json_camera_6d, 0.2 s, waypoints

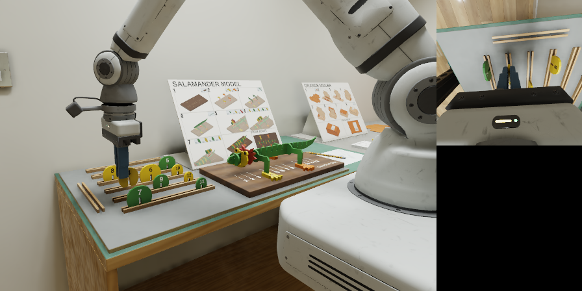R -215 59 644, -3 97 24, -61 -21 77, 4. Base. Camera 293, 2 -97 -24
{"arm": {"position": [-0.215, 0.059, 0.644], "rotation": [-0.795, 0.122, -0.594, -0.606, -0.212, 0.767], "gripper": 0.004}, "base": [0.000, 0.000, 0.000]}

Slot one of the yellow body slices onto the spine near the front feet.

{"arm": {"position": [-0.210, 0.010, 0.633], "rotation": [-0.806, 0.124, -0.579, -0.592, -0.207, 0.779], "gripper": 0.000}, "base": [0.000, 0.000, 0.000]}
